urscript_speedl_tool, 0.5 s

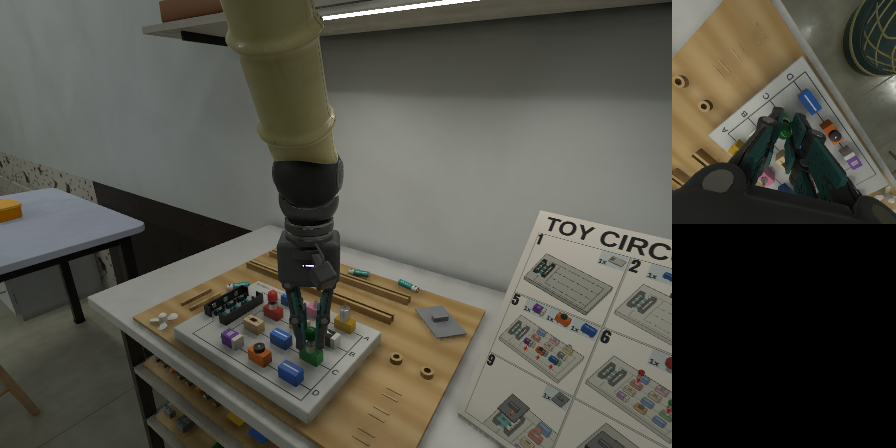R -33 323 426, 0 100 0, -100 0 0, 14. Camera 1213, 0 35 94, 100 -1 0

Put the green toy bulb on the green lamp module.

speedl(in_tool([0.000, -0.001, 0.001, -0.01, 0.01, 2.23]), a=5)
rq_move(228)
